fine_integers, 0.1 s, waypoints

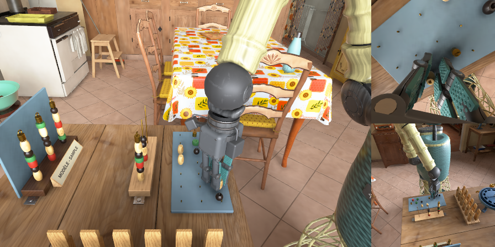R 492 -123 26, 0 0 -100, -80 -60 0, 16. Camera 613 266 427, -10 -84 -54, -100 9 4
49217,-12270,2570,28023,-14119,9,1561

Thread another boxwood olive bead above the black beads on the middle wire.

49394,-12263,4508,28072,-14027,5,1097
